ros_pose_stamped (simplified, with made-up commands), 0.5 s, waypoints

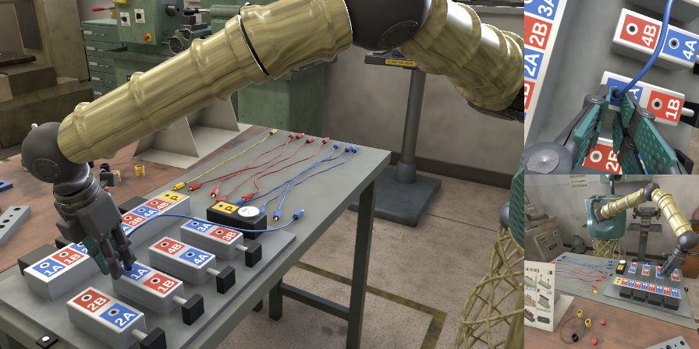R 827 -491 88, -27 -6 -96, -31 95 2, 14. Camera 1036 171 548, -57 -71 -42, -77 63 -1
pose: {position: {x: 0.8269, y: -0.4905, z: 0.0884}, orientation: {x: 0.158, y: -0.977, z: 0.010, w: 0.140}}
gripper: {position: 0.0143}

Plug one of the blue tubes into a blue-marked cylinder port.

pose: {position: {x: 0.8274, y: -0.4908, z: 0.0898}, orientation: {x: 0.157, y: -0.978, z: 0.011, w: 0.134}}
gripper: {position: 0.0297}
